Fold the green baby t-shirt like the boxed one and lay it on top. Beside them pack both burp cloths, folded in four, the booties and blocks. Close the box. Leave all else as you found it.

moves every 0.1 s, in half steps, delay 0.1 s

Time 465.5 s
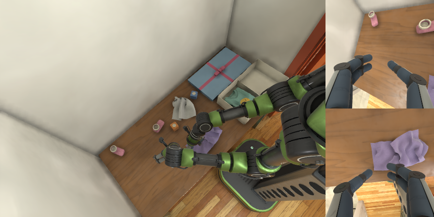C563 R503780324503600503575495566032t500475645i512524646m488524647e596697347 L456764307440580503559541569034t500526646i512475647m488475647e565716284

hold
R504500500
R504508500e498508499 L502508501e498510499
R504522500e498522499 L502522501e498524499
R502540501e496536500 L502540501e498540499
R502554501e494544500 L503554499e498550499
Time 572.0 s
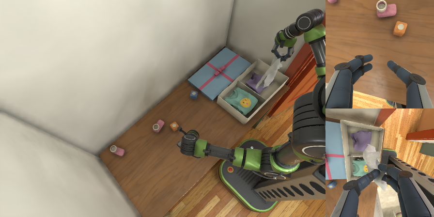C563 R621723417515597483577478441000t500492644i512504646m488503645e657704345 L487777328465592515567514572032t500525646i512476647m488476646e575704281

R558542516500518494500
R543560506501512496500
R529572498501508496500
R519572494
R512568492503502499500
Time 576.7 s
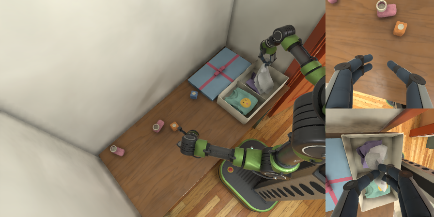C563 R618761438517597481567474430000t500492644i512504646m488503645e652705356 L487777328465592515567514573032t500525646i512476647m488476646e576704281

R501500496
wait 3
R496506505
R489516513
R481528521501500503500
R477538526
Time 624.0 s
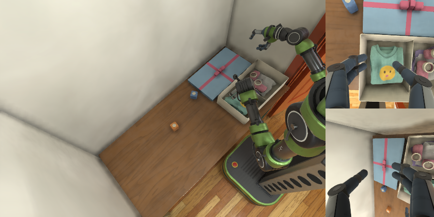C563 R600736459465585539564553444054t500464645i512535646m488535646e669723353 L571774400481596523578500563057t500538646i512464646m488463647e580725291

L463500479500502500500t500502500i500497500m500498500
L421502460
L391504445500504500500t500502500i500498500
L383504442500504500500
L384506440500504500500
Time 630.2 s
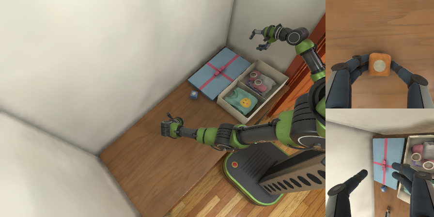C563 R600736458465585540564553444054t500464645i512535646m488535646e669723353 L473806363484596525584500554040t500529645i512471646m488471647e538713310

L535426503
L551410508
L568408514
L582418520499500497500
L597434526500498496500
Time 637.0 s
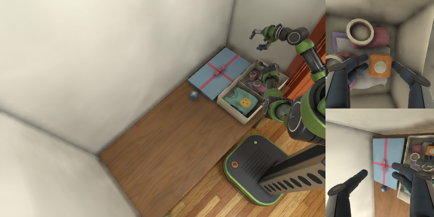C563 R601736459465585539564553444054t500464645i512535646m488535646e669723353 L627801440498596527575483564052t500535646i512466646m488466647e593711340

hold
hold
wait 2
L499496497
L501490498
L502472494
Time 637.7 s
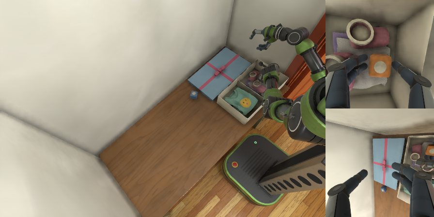C563 R601736459465585539564553444054t500464645i512535646m488535646e669723353 L627801440498596527575483564054t500536646i512465646m488465647e593711339

L504450491
L499420482
L490402472
L469400459
L446412448
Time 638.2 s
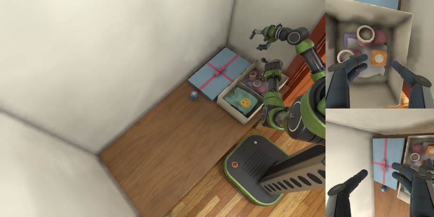C563 R601736459465585539564553444054t500464645i512535646m488535646e669723353 L626787437498596527575483564054t500536646i512465646m488465647e591716331

L427432436
R499498497 L416450430
L407470430499494502500
L408486435499488502500
L434494456
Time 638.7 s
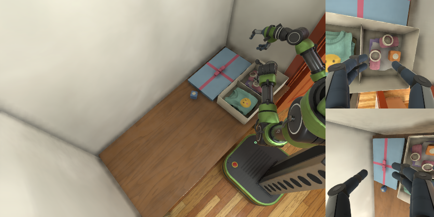C563 R600736459465585539564553444054t500464645i512535646m488535646e669723353 L610775424498596527574483565054t500536646i512465646m488465647e584722314

L467498476499494502500
hold
hold
hold
hold
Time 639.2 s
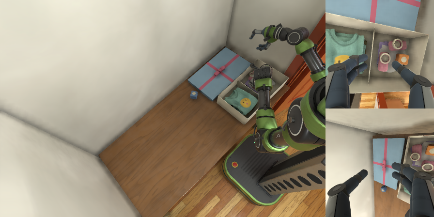C563 R600736459465585539564553444054t500464645i512535646m488535646e669723353 L603775420496596527572484568054t500536646i512465646m488465647e582723307

L462500482500494500500t500504500i500496500m500496500
L424500469499488502500
L394502464499484502500m500497500
L385500464499484504500
L382500472499484504500
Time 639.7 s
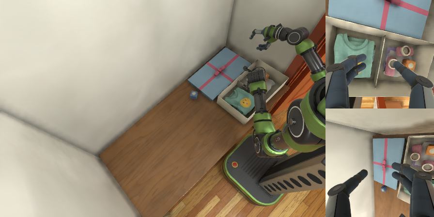C563 R600736459465585539564553444054t500464645i512535646m488535646e669723353 L591775416494596526567485573061t500540646i512462646m488461647e580724303

L383502474499484504500
L381502480499484504500
L380504482499484504500
L380504486499482504500
L381504491499480504500
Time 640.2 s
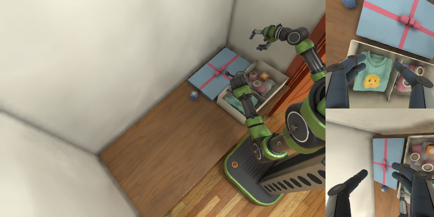C563 R600736459465585539564553444054t500464645i512535646m488535646e669723353 L565775412489596524558487580062t500540646i512461646m488461647e578724299

L382510493499480504500
L382516500498480506500
L384528505498480506500
L386536510498482506500
L391542514499482504500
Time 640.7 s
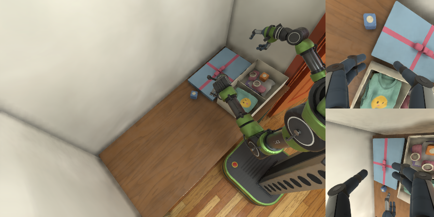C563 R600736458465585540564553444054t500464645i512535646m488535646e669723353 L539779412483596521546489588062t500540646i512461646m488461647e575724304

L394544518499482504500
L402546519499484504500
L412544521499484504500
L431536517499488504500
L449526514501490503500
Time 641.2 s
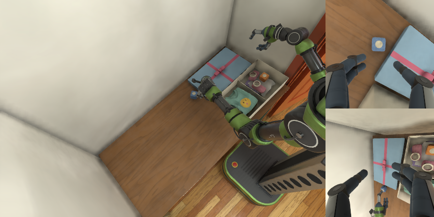C563 R600736458465585539564553444054t500464645i512535646m488535646e669723353 L518789416479596517535491593062t500540646i512461646m488461647e567721316

L471514508
hold
hold
L501498498
hold
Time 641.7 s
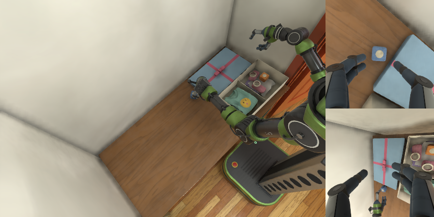C563 R600736458465585540564553444054t500464645i512535646m488535646e669723353 L512792418478596517532491594062t500540646i512461646m488461647e563719320

hold
L492516503
L485534505
L482548508
L484552507
L488554504
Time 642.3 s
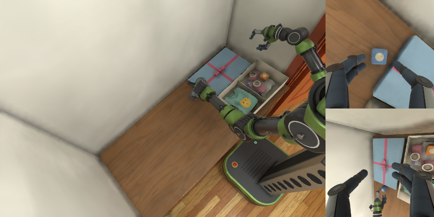C563 R600736458465585540564553444054t500464645i512535646m488535646e669723353 L510797419478596516532491594062t500540646i512461646m488461647e561718323

L492552503
L496536500
hold
hold
hold
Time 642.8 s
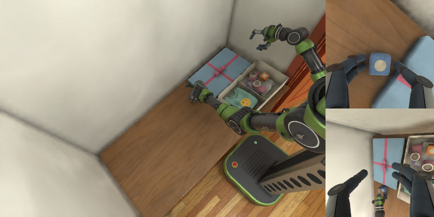C563 R600736459465585539564553444054t500464645i512535646m488535646e669723353 L508806420478596516532491594062t500540646i512461646m488461647e557714329

hold
Lt500495500i500505500m500505500
hold
Lt500495500i500505500m500505500
Lt500495500i500505500m500505500
Lt500495500i500505500m500505500
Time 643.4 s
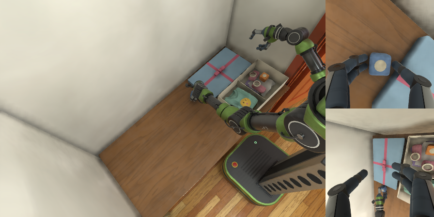C563 R600736458465585539564553444054t500464645i512535646m488535646e669723353 L508806420478596517532491594053t500535646i512466647m488465647e557714329

Lt500495500i500505500m500505500
Lt500495500i500505500m500505500
Lt500498500i500505500m500506500
Lt500498500i500501500m500502500
Lt500494498i500503499m500504499
Lt500489497i500506498m500506498
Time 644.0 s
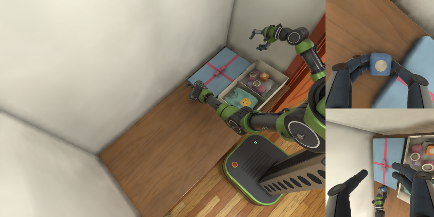C563 R600736458465585540564553444054t500464645i512535646m488535646e669723353 L508806420478596517532491594043t500531646i512471647m488471647e557714329

Lt500489497i500507498m500507498
Li500508499m500509498
Li500508498
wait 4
L503478497
L506454496
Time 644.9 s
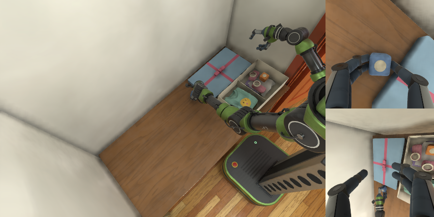C563 R600736458465585540564553444054t500464645i512535646m488535646e669723353 L508806420478596517532491594041t500529645i512471646m488471647e557715329

L513424490
L519404484
L535398477500506500500
L554404474501512498500
L573420473501518498500
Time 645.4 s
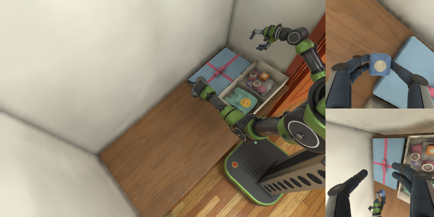C563 R600736458465585539564553444054t500464645i512535646m488535646e669723353 L513789417478596517534491594041t500529645i512471646m488471647e564720318

L590436476501520496500
L600450478501520496500
L606458478500518496500
L610466479500518496500
L613472483501518496500
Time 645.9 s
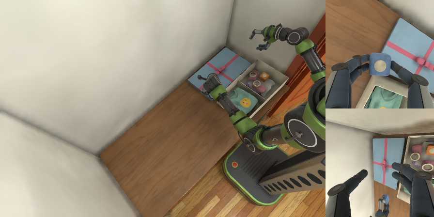C563 R600736458465585539564553444054t500464645i512535646m488535646e669723353 L530777413482596521545489588041t500529645i512471646m488471647e571723309

L614480485501518496500
L615488488501518496500
L616494491501518496500
L615498492501516496500
L616498495501514496500
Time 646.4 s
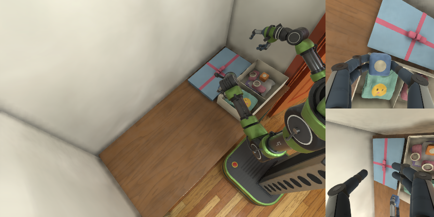C563 R600736458465585540564553444054t500464645i512535646m488535646e669723353 L555773410487596523556488582041t500529645i512471646m488471647e577724300

L616500495501514496500
L617500500501514496500
L617502500501514496500
L615502503501514496500
L614502505501514496500
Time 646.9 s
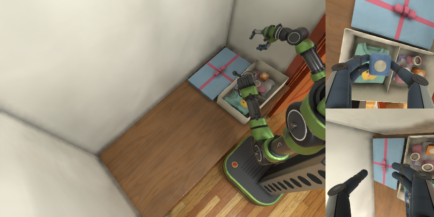C563 R600736458465585540564553444054t500464645i512535646m488535646e669723353 L580773410491596525564486575041t500529645i512471646m488471647e579724296

L614502511503514497500
L614504518501514496500
L612504526501514496500
L611504534501514496500
L606508541501510498500
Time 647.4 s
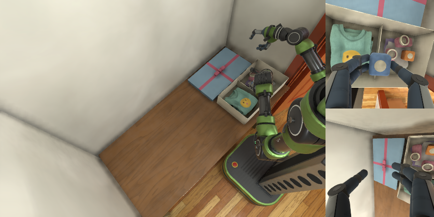C563 R600736458465585540564553444054t500464645i512535646m488535646e669723353 L607775414496596527572484567041t500529645i512471646m488471647e582724303

L604514548501508498500
L597524554
L590536554
L574556547
L556574538
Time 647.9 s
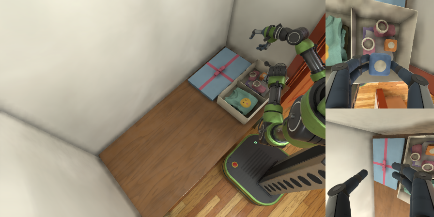C563 R600736459465585539564553444054t500464645i512535646m488535646e669723353 L626779424498596527575484564041t500529645i512471646m488471647e587722316

L532586523
L514588512
L503576503
L498558499
L496534499
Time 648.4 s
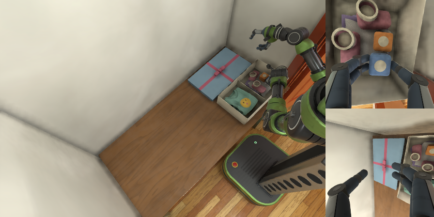C563 R600736459465585539564553444054t500464645i512535646m488535646e669723353 L634796430498596527575484564041t500529645i512471646m488471647e592717327

hold
hold
hold
hold
L501500496t500493499i500506499m500507498
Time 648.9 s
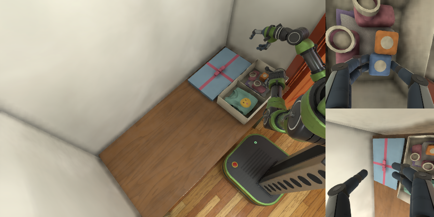C563 R601736459465585539564553444054t500464645i512535646m488535646e669723353 L633801430498596527575483564041t500529645i512471646m488471647e593717329

L501502496t500498500i500502500m500502500
Lt500501500i500499500m500499500
Lt500502500i500498500m500498500
L501498496t500503500i500497500m500496500
L501494496t500504500i500496500m500495500
